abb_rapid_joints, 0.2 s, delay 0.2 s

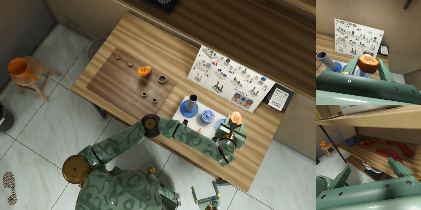R joints -25 20 4 83 132 -53 71, 287 -258 702, 68 63 -37, 70 -71 5, 110. L joints 101 -23 -88 65 71 -110 -57, 549 -191 1163, 85 2 -52, 1 -100 -1, 54. Torso joints 355. Base. Camera 144 -47 2266, 26 15 -95, 51 -86 0
T_ROB_R: MoveAbsJ [-25.2,20.4,3.5,83.5,131.8,-52.9,71.4], vmax, fine, tool0;
T_ROB_R: g_MoveTo 110.0;
T_ROB_L: MoveAbsJ [100.8,-23.1,-87.8,64.8,71.0,-110.2,-57.3], vmax, fine, tool0;
T_ROB_L: g_MoveTo 53.8;
Set_torso [355.5];
Set_base [0.0,0.0,0.0];

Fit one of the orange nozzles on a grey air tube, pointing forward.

T_ROB_L: MoveAbsJ [100.6,-23.0,-88.0,64.9,70.7,-110.1,-57.3], vmax, fine, tool0;
T_ROB_L: g_MoveTo 43.9;
Set_base [0.0,-0.1,0.0];
